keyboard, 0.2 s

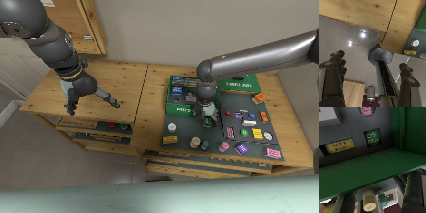R 220 638 342, 19 98 -6, 95 -20 -26, 41, tips 0 0 140, 23 59 147, 0 59 147, -23 59 147. L -226 408 273, 0 100 0, 100 0 5, 126, tips 0 76 145, 23 -74 147, 0 -74 147, -23 -74 147. Base. Camera 1549, 0 83 55, 100 0 0

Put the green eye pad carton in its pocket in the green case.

R> f9
